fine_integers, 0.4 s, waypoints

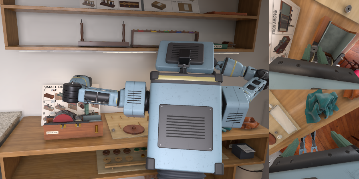R 381 -204 280, 0 0 -100, 0 -100 0, 110. L 312 603 131, 0 0 -100, -88 -48 0, 22. Base. Camera -1116 146 654, 97 9 -24, 10 -99 2
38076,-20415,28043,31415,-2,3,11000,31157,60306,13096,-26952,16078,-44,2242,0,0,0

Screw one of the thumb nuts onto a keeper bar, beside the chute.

38083,-20448,28027,31417,-1,0,11000,31195,60203,13093,-17282,26140,57,44,0,-9,-1
